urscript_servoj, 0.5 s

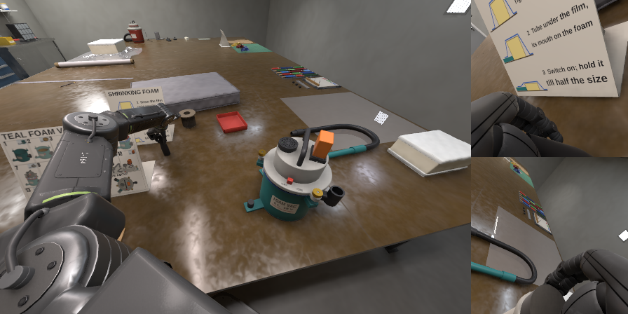R joints 122 71 -89 98 89 -69 19, 544 -343 422, 26 5 -96, 94 19 26, 36, tips 12 13 104, 20 61 105, 5 62 105, -9 36 47, -18 35 42. L joints 96 62 -122 53 70 -66 92, 515 658 88, 0 0 -100, 0 -100 0, 18, tips 13 -22 104, 21 -53 105, 5 -54 106, -8 -34 49, -18 -33 45. Torso joints 753. Base. Head 28 43. Camera 127 39 569, 65 34 -68, 46 -89 0
servoj([2.1314, 1.2435, -1.5620, 1.7189, 1.5600, -1.2009, 0.3253]) # right
rq_move(142) # right
set_thumb([0.012, 0.013, 0.104]) # right
set_index([0.020, 0.061, 0.105]) # right
set_middle([0.005, 0.062, 0.105]) # right
set_ring([-0.009, 0.036, 0.047]) # right
set_little([-0.018, 0.035, 0.042]) # right
servoj([1.6703, 1.0853, -2.1299, 0.9238, 1.2150, -1.1596, 1.6036]) # left
rq_move(197) # left
set_thumb([0.013, -0.022, 0.104]) # left
set_index([0.021, -0.053, 0.105]) # left
set_middle([0.005, -0.054, 0.106]) # left
set_ring([-0.008, -0.034, 0.049]) # left
set_little([-0.018, -0.033, 0.045]) # left
set_torso([0.753])
set_base([0.000, 0.000, 0.0000])
set_head([0.4800, 0.7500])

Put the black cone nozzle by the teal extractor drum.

rq_move(190) # right
set_thumb([0.017, 0.052, 0.090]) # right
set_index([0.017, 0.038, 0.097]) # right
set_middle([0.004, 0.042, 0.096]) # right
set_little([-0.018, 0.034, 0.043]) # right
servoj([1.9188, 1.2125, -2.1480, 1.3855, 1.0731, -1.3066, 1.5936]) # left
rq_move(244) # left
set_thumb([0.015, -0.039, 0.099]) # left
set_index([0.019, -0.044, 0.102]) # left
set_middle([0.005, -0.044, 0.102]) # left
set_ring([-0.008, -0.034, 0.048]) # left
set_little([-0.018, -0.034, 0.044]) # left
set_base([0.000, 0.000, -0.0001])
set_head([0.4786, 0.7500])
